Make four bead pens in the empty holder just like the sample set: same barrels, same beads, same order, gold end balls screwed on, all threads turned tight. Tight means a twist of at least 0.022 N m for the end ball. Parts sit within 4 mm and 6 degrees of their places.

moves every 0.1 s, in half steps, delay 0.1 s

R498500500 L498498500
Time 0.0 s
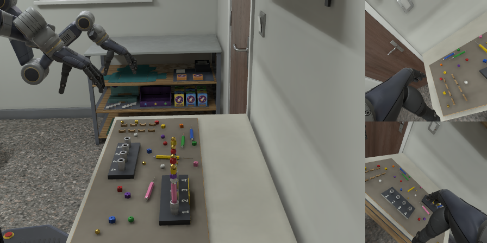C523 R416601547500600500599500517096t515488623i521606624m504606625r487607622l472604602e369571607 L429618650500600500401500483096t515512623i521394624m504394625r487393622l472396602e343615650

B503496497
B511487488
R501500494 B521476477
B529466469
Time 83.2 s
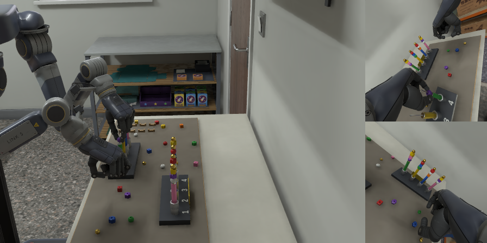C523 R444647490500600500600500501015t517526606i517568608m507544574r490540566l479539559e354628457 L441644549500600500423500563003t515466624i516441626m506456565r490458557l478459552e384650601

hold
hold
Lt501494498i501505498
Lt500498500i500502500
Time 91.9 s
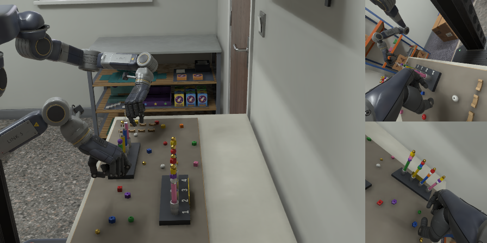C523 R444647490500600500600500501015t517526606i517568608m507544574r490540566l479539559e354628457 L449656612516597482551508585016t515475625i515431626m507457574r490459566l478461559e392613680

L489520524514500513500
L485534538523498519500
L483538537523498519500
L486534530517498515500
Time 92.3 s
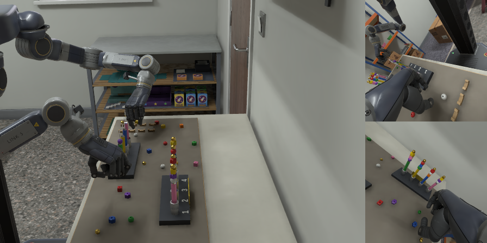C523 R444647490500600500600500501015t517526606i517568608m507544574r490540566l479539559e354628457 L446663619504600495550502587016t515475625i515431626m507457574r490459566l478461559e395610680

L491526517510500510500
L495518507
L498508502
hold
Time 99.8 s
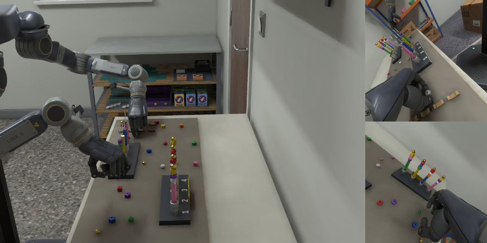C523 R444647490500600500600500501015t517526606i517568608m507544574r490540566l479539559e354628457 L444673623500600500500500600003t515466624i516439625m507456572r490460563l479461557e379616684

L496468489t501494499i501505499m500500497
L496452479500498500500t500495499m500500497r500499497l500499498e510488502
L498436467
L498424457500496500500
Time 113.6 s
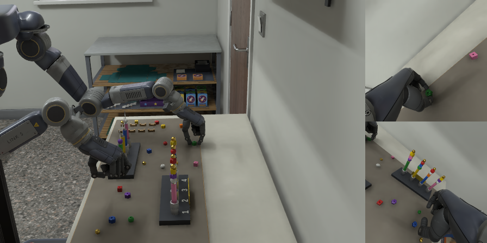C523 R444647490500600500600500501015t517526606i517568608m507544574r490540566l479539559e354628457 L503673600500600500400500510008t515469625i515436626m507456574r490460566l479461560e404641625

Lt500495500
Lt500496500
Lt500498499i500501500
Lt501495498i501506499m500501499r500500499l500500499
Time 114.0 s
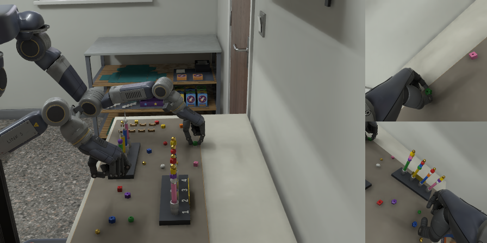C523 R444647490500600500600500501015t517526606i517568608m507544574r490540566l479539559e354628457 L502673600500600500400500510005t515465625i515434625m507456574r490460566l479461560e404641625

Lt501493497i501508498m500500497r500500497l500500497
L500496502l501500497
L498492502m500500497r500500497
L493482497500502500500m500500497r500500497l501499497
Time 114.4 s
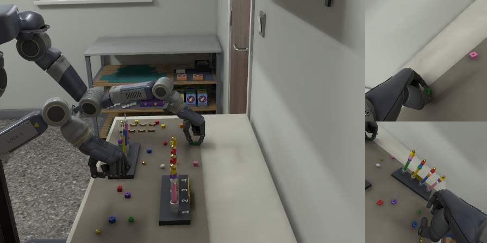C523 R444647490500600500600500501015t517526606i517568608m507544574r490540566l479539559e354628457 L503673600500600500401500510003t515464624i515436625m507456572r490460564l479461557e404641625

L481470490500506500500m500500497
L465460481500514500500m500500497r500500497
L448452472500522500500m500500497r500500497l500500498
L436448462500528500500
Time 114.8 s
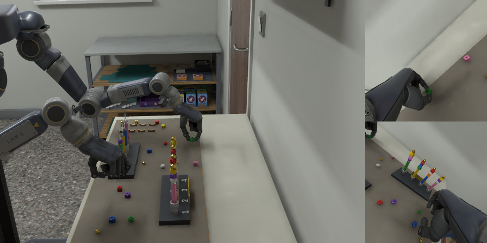C523 R444647490500600500600500501015t517526606i517568608m507544574r490540566l479539559e354628457 L497666596500600500402500518003t515464624i515436625m507456568r490460560l479460555e402642626

L425446455500534500500m500500497r500499498l500499498
L419446452500536502500
L419444452500536502500
L420444450500538502500r499499499
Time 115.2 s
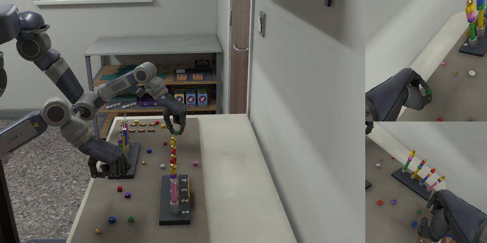C523 R444647490500600500600500501015t517526606i517568608m507544574r490540566l479539559e354628457 L481654586500600500409501541003t515464624i515436625m507456565r490459558l479459552e398645626

L418446450500538502500
L418446450500536500500
L418444450500536500500
L419444452500536502500
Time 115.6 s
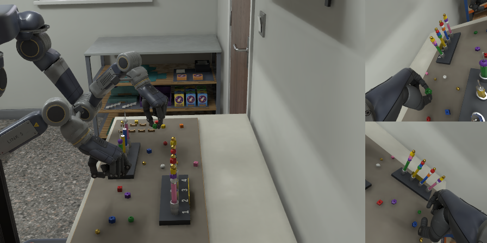C523 R444647490500600500600500501015t517526606i517568608m507544574r490540566l479539559e354628457 L463642575501600500424501565003t515464624i515436625m507456565r490458558l479459552e399645624

L419446452500536502500
L427454456500534502500
L440464464500528502500
L456478475500520502500
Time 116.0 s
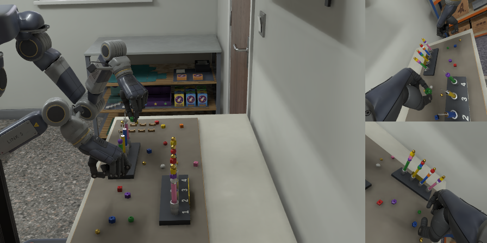C523 R444647489500600500600500501015t517526606i517568608m507544574r490540566l479539559e354628457 L447632565501600500443501582003t515464624i515436625m507456565r490458558l479459552e403642620

L472490485500512500500
L487498493500506500500
L494500499500502502500
hold
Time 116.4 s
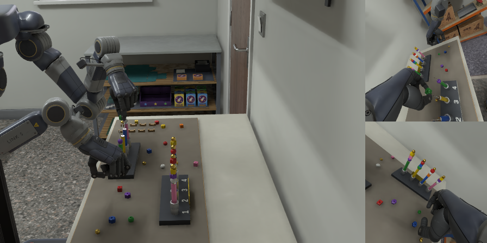C523 R444647489500600500600500501015t517526606i517568608m507544574r490540566l479539559e354628457 L442630562500600500450500586003t515464624i515436625m507456565r490458558l479459552e404641619

hold
L497502504
L497506507
L498512510
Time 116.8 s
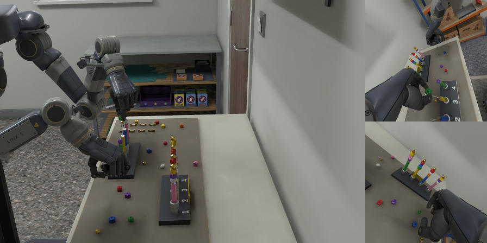C523 R444647489500600500600500501015t517526606i517568608m507544574r490540566l479539559e354628457 L442630562500600500450500586003t515464624i515436625m507456565r490458558l479459552e403642620

L498514510
L497516507
L497520504
L498526502
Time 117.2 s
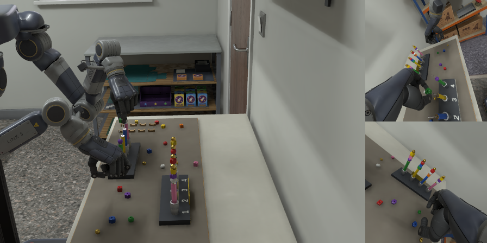C523 R444647490500600500600500501015t517526606i517568608m507544574r490540566l479539559e354628457 L442634564500600500450500586003t515464624i515436625m507456565r490458558l479459552e400644621

L496534501
L496536501
L496536501
L496528501
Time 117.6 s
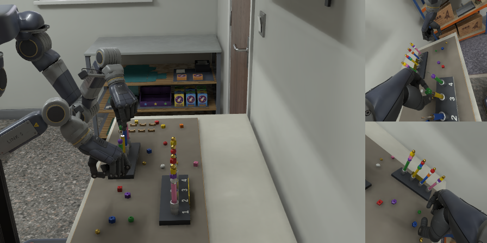C523 R444647489500600500600500501015t517526606i517568608m507544574r490540566l479539559e354628457 L441641564500600500450500586003t515464624i515436625m507456565r490458558l479459552e393648622

L498518502
L498508502
L498502502
hold
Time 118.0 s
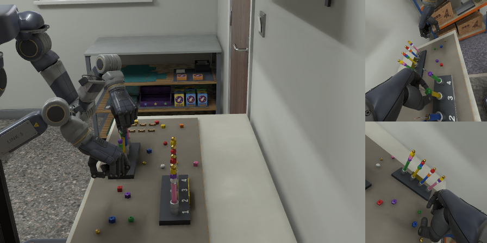C523 R444647489500600500600500501015t517526606i517568608m507544574r490540566l479539559e354628457 L441645564500600500450500586003t515464624i515436625m507456565r490458558l479459552e391649622

hold
Lt500497499i501504499
Lt500499500i500501500
Lt500501500i500498500
Lt500503500i500497500
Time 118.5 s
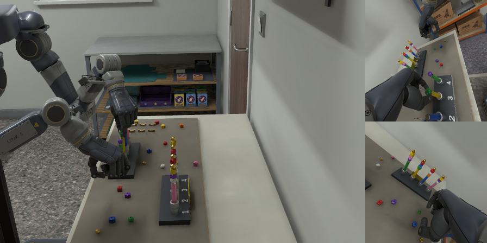C523 R444647489500600500600500501015t517526606i517568608m507544574r490540566l479539559e354628457 L441645564500600500450500586005t515465624i515435625m507456565r490458558l479459552e391649622

Lt500503500i500497500
hold
Lt500505500i499500500m500501504r500501503l500501502
Lt500505500i500501500m500500506r500501504l501502503
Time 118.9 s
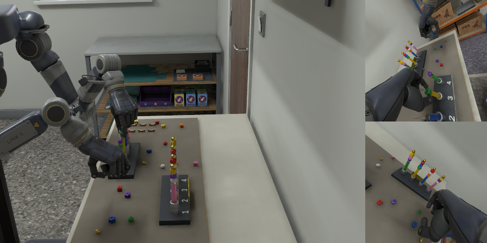C523 R444647489500600500600500501015t517526606i517568608m507544574r490540566l479539559e354628457 L441645564500600500450500586009t515468624i515432625m507456565r490458558l479459553e391649622

Lm499501507l500501505
hold
L500492502t500501500m499500503r500500502l500500503
L500480502m500500502r500500502
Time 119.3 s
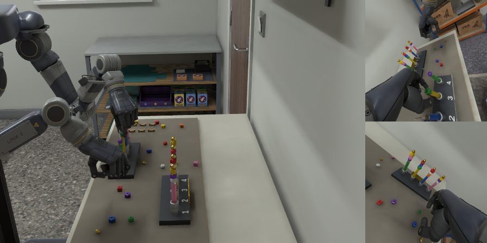C523 R444647489500600500600500501015t517526606i517568608m507544574r490540566l479539559e354628457 L441644564500600500450500586012t515472624i515433625m506457572r490459562l478461557e392649622

L499464504l500500502e532482504
L502446509m500499502r500500502
L514446521m500499501r500500502
L526458533500500500500l501500501
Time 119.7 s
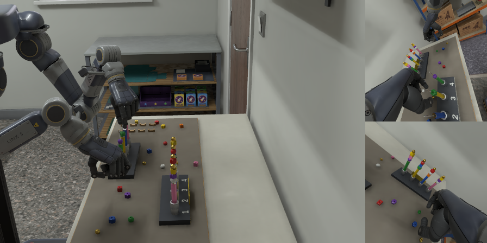C523 R444647489500600500600500501015t517526606i517568608m507544574r490540566l479539559e354628457 L443635566500600500449500586013t515473624i515433625m506457574r490459565l478461559e400644623

L536486545500498500500r500500501
L543524553
L543556551500498500500
L538578546
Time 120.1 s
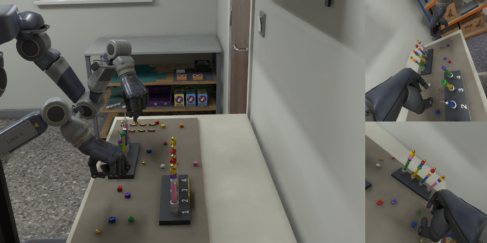C523 R444647490500600500600500501015t517526606i517568608m507544574r490540566l479539559e354628457 L452639576499600500448500586013t515473624i515433625m506456574r490459565l479461560e399644627

L531590540500498498500
L528592536500498498500
L523584531
L516572523500498500500
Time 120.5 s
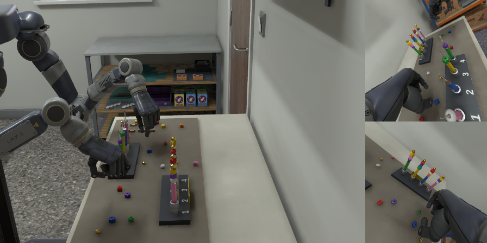C523 R444647490500600500600500501015t517526606i517568608m507544574r490540566l479539559e354628457 L459658584500600500447500585013t515473624i515433625m506456574r490459565l479461560e389650629

L510554514
L504534509
L501518504
hold
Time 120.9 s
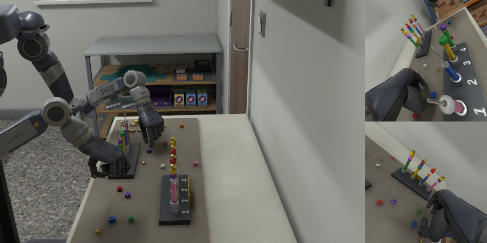C523 R444647490500600500600500501015t517526606i517568608m507544574r490540566l479539559e354628457 L461667586499600500447500585013t515473624i515433625m506456574r490459565l479461560e385652629

hold
hold
L498504502
L498512502
L498520502
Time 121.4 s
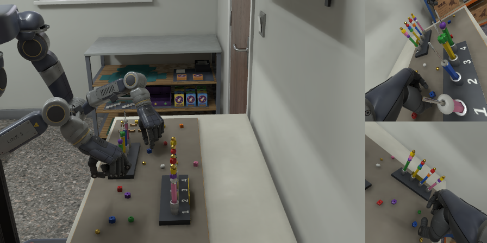C523 R444647490500600500600500501015t517526606i517568608m507544574r490540566l479539559e354628457 L461669586500600500447500585013t515473624i515433625m506456574r490459565l479461560e384652629

L498524502
L498520502
L498512502
L498506502
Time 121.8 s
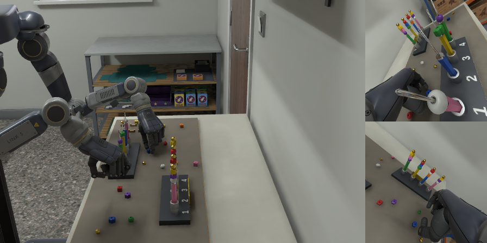C523 R444647490500600500600500501015t517526606i517568608m507544574r490540566l479539559e354628457 L461673586500600500447500585013t515473624i515433625m506456574r490459565l479461560e382653628

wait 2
Lt501497500i500503500
Lt501496500i500504500
Lt500496500i500504500
Lt500497500i500505500
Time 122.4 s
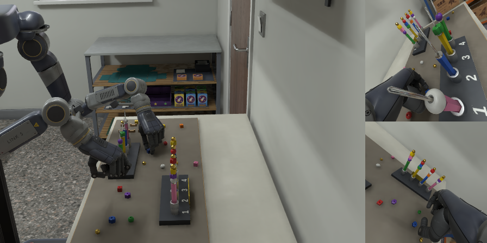C523 R444647490500600500600500501015t517526606i517568608m507544574r490540566l479539559e354628457 L461673586500600500447500585009t515470624i515435625m506456574r490459565l479461560e382653628

Lt500497500i500505500
Lt500497500i500505500
Lt500497500i501506500
Lt500497500i501506500
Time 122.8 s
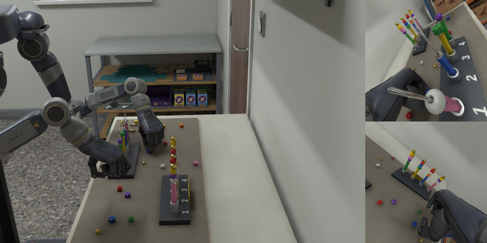C523 R444647490500600500600500501015t517526606i517568608m507544574r490540566l479539559e354628457 L461673586500600500447500585004t515467624i515439626m506456574r490459565l479461560e382653628

Lt500499500i501504499
Lt500495498i501508497m500500498r500500498l500500498
L498500502t500493498m500500497r500500497
L498496502t501491498i501508498l501500497
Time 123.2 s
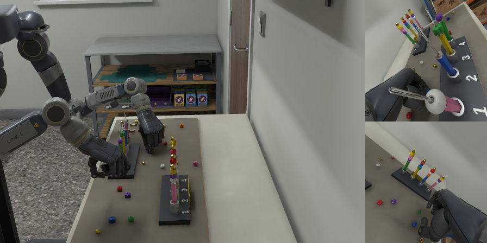C523 R444647490500600500600500501015t517526606i517568608m507544574r490540566l479539559e354628457 L461673586500600500447500585003t515467624i516442626m506456573r490459565l479461559e382653628

L498488500t501491498m500500497r500500497
L495474495500504498500m500500497r500500497l501499497
L490460490500508498500m500500497
L481442480500514500500t501493498m500500497r500500497l500500498
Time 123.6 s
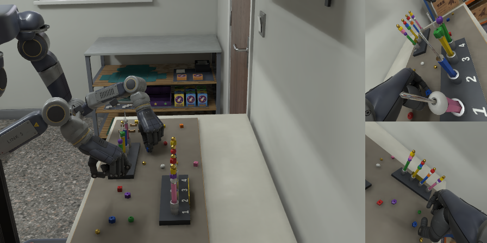C523 R444647490500600500600500501015t517526606i517568608m507544574r490540566l479539559e354628457 L460669585500600500449500586002t515466624i516441626m506456570r490459561l479460556e384652628

L475428471500520500500m500500497r500499497l500500498
L470420464498524500500
L465416459500528502500i501508497m500500497l500499498
L463414458500530502500
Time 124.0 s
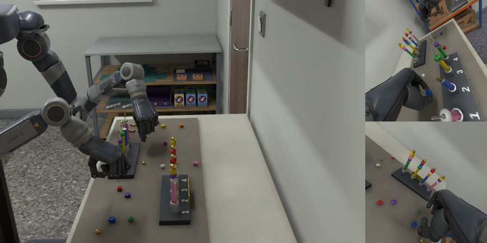C523 R444647490500600500600500501015t517526606i517568608m507544574r490540566l479539559e354628457 L454654578500600500463500593002t515466624i516442626m506456566r490459558l479460553e394647628

L463416457500530500500
L463422457500530500500
L463430457500530502500e554458492
L466448463498526502500e544462504
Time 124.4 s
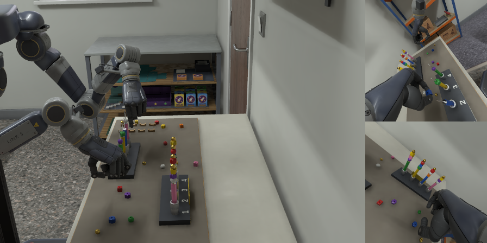C523 R444647489500600500600500501015t517526606i517568608m507544574r490540566l479539559e354628457 L447636568501600500485500599003t515466624i516442626m506456565r490458558l478459552e406639625

L475468473498520500500e531470508
L483484485500514500500e519482510
L489496492e509490508
L494500497498502502500e503496507
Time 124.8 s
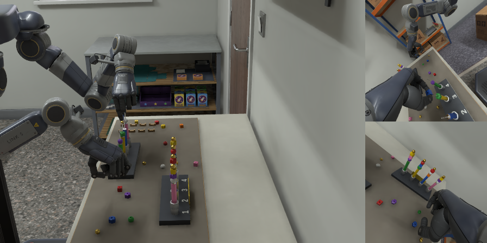C523 R444647490500600500600500501015t517526606i517568608m507544574r490540566l479539559e354628457 L442630562501600501499499600003t515466624i516442626m506456565r490458558l478459552e411634627

Le500500502
hold
hold
L499504504
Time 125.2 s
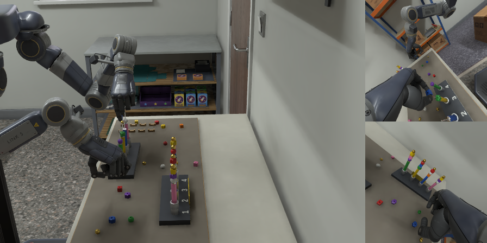C523 R444647490500600500600500501015t517526606i517568608m507544574r490540566l479539559e354628457 L441630562500600500500500600003t515466624i516442626m506456565r490458558l478459552e411634627

L501508504e499498514
L503512507e500496520
L501514506e497500516
L499516504
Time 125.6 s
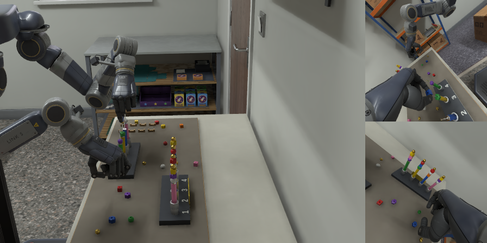C523 R444647489500600500600500501015t517526606i517568608m507544574r490540566l479539559e354628457 L442632562500600500500500600003t515466624i516442626m506456565r490458558l478459552e410634630

L498520502
L496528501
L496532501
L495528503
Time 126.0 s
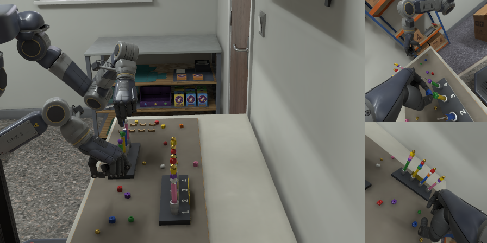C523 R444647489500600500600500501015t517526606i517568608m507544574r490540566l479539559e354628457 L442637562500600500500500600003t515466624i516442626m506456565r490458558l478459552e407638631

L495520503
L496510501
Lt502492498i501507498r500499500
hold
